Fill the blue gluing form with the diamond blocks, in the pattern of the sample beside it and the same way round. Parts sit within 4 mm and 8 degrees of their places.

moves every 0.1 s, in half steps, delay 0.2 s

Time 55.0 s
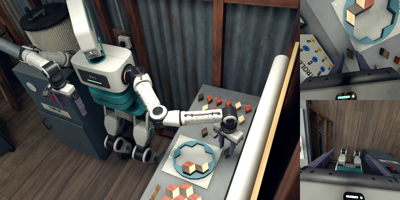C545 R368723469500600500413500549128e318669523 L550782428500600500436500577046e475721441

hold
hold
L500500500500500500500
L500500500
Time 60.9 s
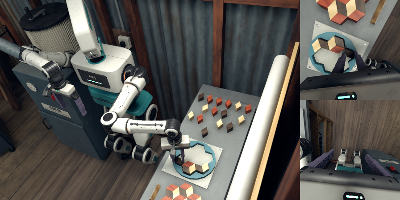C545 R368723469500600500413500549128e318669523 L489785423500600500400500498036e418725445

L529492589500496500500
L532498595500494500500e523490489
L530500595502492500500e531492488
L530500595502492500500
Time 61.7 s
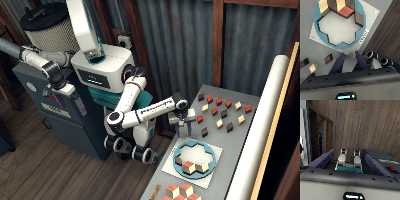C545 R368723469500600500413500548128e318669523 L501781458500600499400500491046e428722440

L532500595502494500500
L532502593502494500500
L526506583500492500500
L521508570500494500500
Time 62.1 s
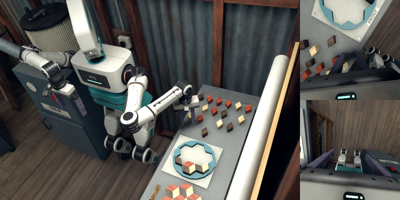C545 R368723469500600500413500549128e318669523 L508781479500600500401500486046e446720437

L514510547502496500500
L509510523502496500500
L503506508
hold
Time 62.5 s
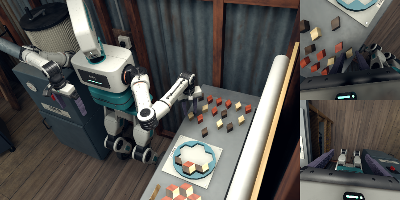C545 R368723469500600500413500548128e318669523 L513783494500600499402500481046e463718438

L500500500
hold
hold
L502514500
L502526500500502500500
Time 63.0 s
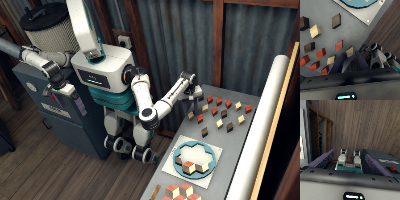C545 R368723469500600500413500549128e318669523 L513784495500600500402500480046e464719438

L500524500
L500516500500500500475
L500510500
hold
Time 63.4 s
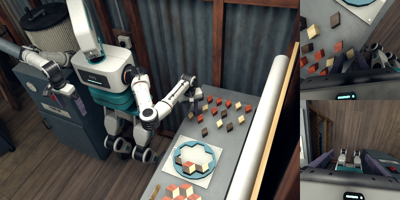C545 R368723469500600500413500548128e318669523 L513788495500600500402500481046e464719438

hold
hold
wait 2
L500484500
L500468498
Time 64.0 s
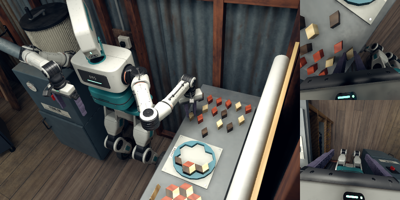C545 R368723469500600500413500549128e318669523 L513789495500600500402500481030e464719438

L496452484e483502496
L492442465500502500500e461498493
L486456433500506500500e433496492
L480474408500506500500e413506495
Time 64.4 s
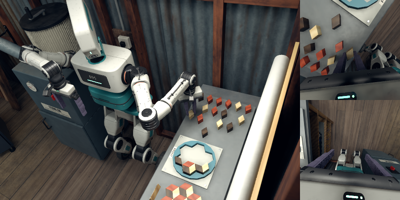C545 R368723469500600500413500548128e318668523 L513782494500600500402500481030e463719438

L477490398500506500500e405490502
L477498394498508500500e410478507
L477500394498508500500e427486511
L477500396498506500500
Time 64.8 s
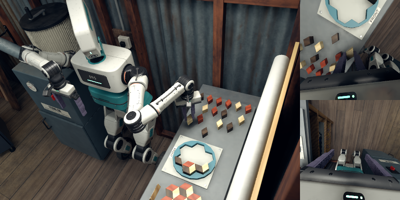C545 R368723469500600500413500549128e318669523 L509776476500600501401500485030e445719437

L479500394498506500500
L479500394498506500500
L477502396498506500500
L477502398498506500500
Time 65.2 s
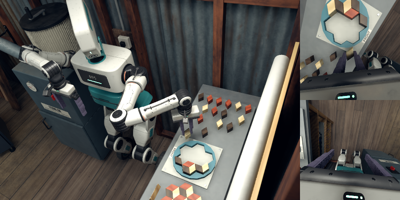C545 R368723469500600500413500548128e318668523 L504776452500600501400500490030e430718440

L483502409498508500500
L487504427498508500500
L490506453
L495506472498502500500
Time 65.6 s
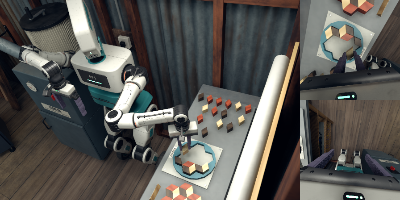C545 R368723469500600500413500549128e318668523 L499776430500600501400500496030e425719441

L499504488
hold
hold
hold
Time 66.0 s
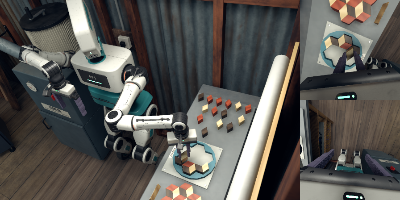C545 R368723469500600500413500549128e318668523 L497777423500600500400500498030e425720441

hold
L500510500
L500522500
L500526498
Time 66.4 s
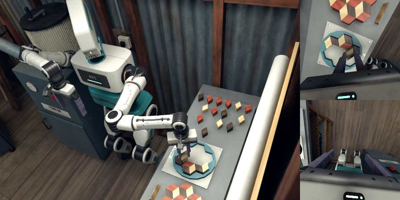C545 R368723469500600500413500549128e318668523 L497777423500600500400500498030e425720441

L497526494
L497522494
L500516498
L500512500
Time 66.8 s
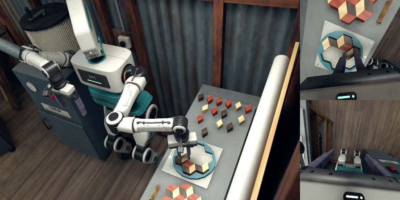C545 R368723469500600500413500549128e318668523 L497783422500600500400500498030e425722442

L500508500500500500510
L500502500500500500506
hold
hold
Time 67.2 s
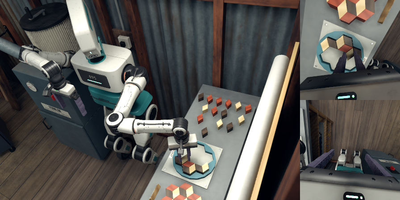C545 R368723469500600500413500548128e318668523 L497785422500600500400500498030e425724442

hold
hold
hold
hold
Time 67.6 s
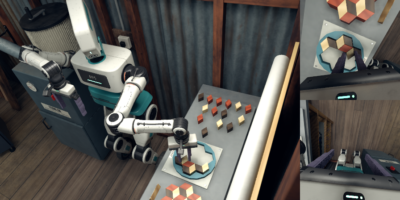C545 R368723469500600500413500549128e318668523 L497785422500600500400500498036e425724442

L505488509500510500510
L513478521500520500500
L527480537500528500500e515486492
L538488550500536500500e525488491
L541494557500538500500e533492492
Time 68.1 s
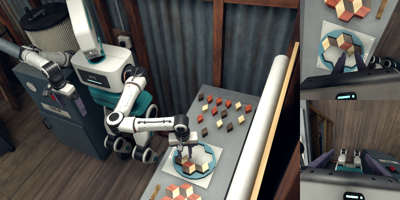C545 R368723469500600500413500549128e318668523 L499782425500600500400500508044e426723441

L544496559500538500500e535496490
L543498557502538498500e539498493
L543500557502538498500
L542502559500538500500
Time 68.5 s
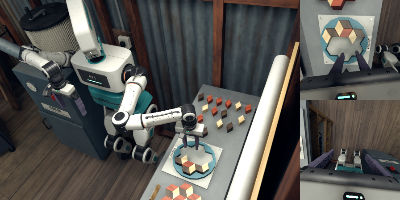C545 R368723469500600500413500548128e318668523 L508781438500600500407500536046e433721439

L542500559500538500500
L542500559502538500500
L541502557502538500500
L541504557500538500500
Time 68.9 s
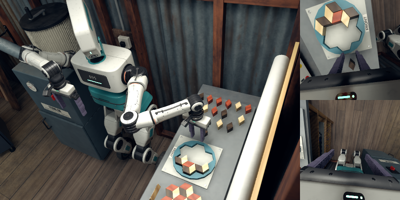C545 R368723469500600500413500548128e318669523 L518781451500600500421500562046e443720438

L539508554500538500500
L529510539502532500500
L517512520502524500500
L505508507
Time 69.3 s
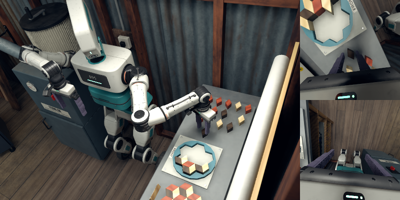C545 R368723469500600500413500548128e318669523 L527782463500600500442500581046e455719437

L500502502500504498500
hold
hold
hold
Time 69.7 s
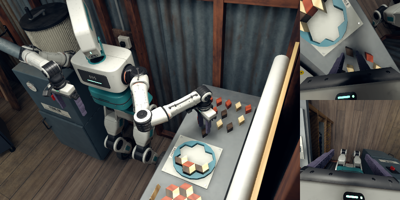C545 R368723469500600500413500549128e318669523 L528784465500600500449500586046e458720438

L500514498500498500500
L500524496
L502522498500498500500
L500516498500498500475
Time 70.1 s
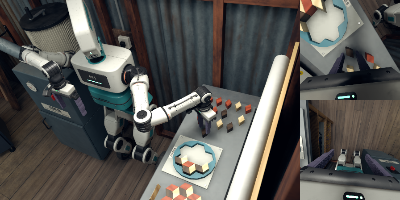C545 R368723469500600500413500549128e318669523 L528786464500600500448500585046e457720438

L500510500
hold
hold
hold
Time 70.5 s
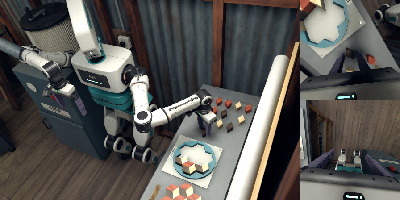C545 R368723469500600500413500548128e318669523 L528789464500600500447500585041e457721438

hold
hold
L500484500
L500468498
L495456491500492502500
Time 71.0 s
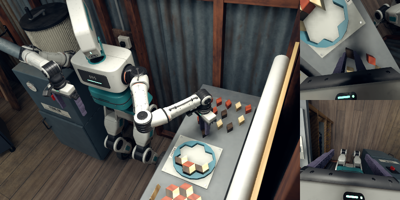C545 R368723469500600500413500549128e318669523 L528788464500600500447500585030e457721438

L487450479500482502500
L480458466500472500500
L474472453500466500500
L471486447500464500500
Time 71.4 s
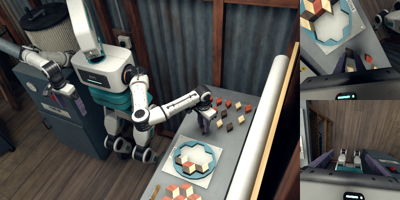C545 R368723469500600500413500549128e318669523 L526778461500600500439500580030e456718438

L471494445500462500500
L469498443498462500500
L469500443498462500500
L469500443500462500500
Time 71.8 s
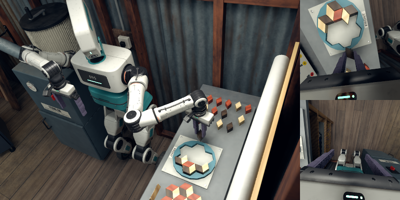C545 R368723469500600500413500549128e318669523 L520775449500600501420500559030e447718437

L469500443500462500500
L469500445498462500500
L469502445498462500500
L471504443500462500500
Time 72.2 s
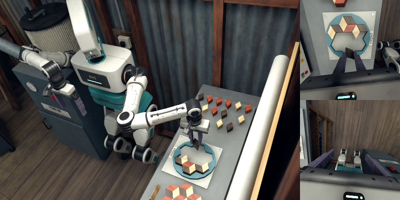C545 R368723469500600500413500548128e318669523 L513775437500600501406500534030e439720438

L471504447500462500500
L479506460498468500500
L487506475498478500500
L495504489498488500500
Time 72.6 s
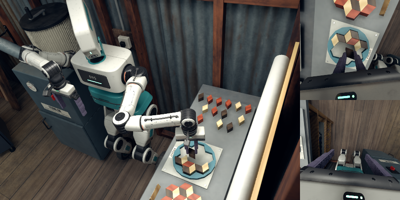C545 R368723469500600500413500549128e318669523 L506776425500600501400500506030e434721439

hold
hold
hold
hold
L502510502
